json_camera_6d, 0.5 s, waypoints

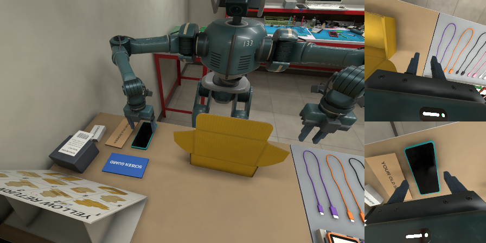R -175 27 760, 1 71 71, 98 14 -15, 90. L 408 54 546, 3 70 71, 97 16 -20, 30. Base. Camera 606, -2 -71 -71
{"right": {"position": [-0.175, 0.027, 0.760], "rotation": [0.204, -0.693, 0.691, 0.979, 0.136, -0.154], "gripper": 0.090}, "left": {"position": [0.408, 0.054, 0.546], "rotation": [0.255, -0.694, 0.673, 0.966, 0.162, -0.199], "gripper": 0.030}, "base": [0.000, 0.000, 0.000]}

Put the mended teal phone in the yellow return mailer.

{"right": {"position": [-0.174, 0.056, 0.788], "rotation": [0.204, -0.694, 0.690, 0.979, 0.136, -0.153], "gripper": 0.090}, "left": {"position": [0.408, 0.054, 0.546], "rotation": [0.255, -0.694, 0.673, 0.967, 0.162, -0.199], "gripper": 0.030}, "base": [0.000, 0.000, 0.000]}
